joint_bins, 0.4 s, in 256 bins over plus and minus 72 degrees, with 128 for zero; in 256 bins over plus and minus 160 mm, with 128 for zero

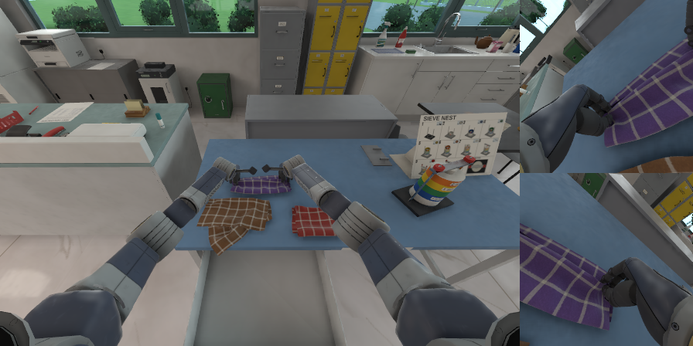R joints 1 62 -56 22 32 -40 28, 738 -108 819, 3 1 -100, 100 0 3, 0, tips 15 51 120, 25 60 127, 3 57 126, -13 51 122, -28 53 110. L joints 4 58 -51 31 24 -43 29, 726 111 820, 4 0 -100, -100 0 -4, 0, tips 16 -46 122, 23 -59 126, 4 -56 125, -13 -52 121, -27 -54 109. Torso joints 613. Base. Head 0 44. Camera 116 0 1478, 72 0 -70, 0 -100 0

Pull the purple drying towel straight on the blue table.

127 128 129 127 129 128 127 65 127 106 133 127 139 129 128 137 129 128 135 127 128 134 127 127 129 128 126 129 128 127 61 127 148 133 127 117 130 128 119 130 128 121 128 128 121 128 128 128 128 128 128 128
